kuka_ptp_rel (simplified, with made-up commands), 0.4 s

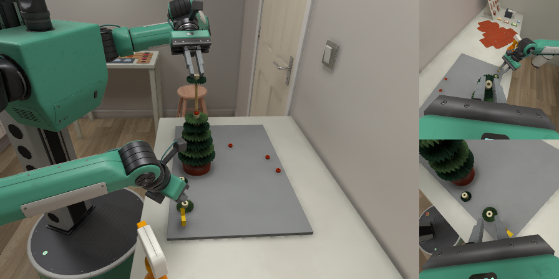R joints 78 57 -82 104 -81 61 -32, 600 -209 84, 14 51 -85, 97 -26 0, 26. L joints 98 37 -72 114 -96 62 27, 572 3 348, 44 -63 -64, -82 -57 0, 17. Torso joints 545. Base. Camera 829 -668 591, -25 80 -55, 95 32 2

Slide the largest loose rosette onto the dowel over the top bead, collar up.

L: PTP_REL {A1 -5.37, A2 1.19, A3 -2.49, A4 3.06, A5 -6.64, A6 -3.41, A7 1.55}
L: GRIP(16.0)
